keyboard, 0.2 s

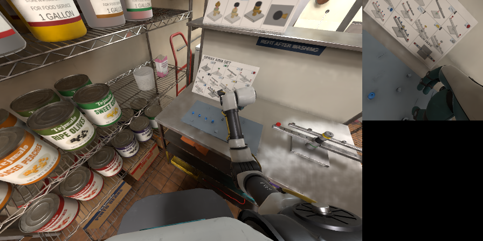R 297 512 508, -1 100 0, 44 1 90, 32, tips 15 22 124, 24 69 125, 6 70 125, -10 40 66, -21 39 59. Base. Camera 1525, 0 76 66, 100 0 0

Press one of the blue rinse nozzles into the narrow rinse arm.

> a31 f29 w7 e3 x5 thumb 0 1 0 middle 0 -1 0
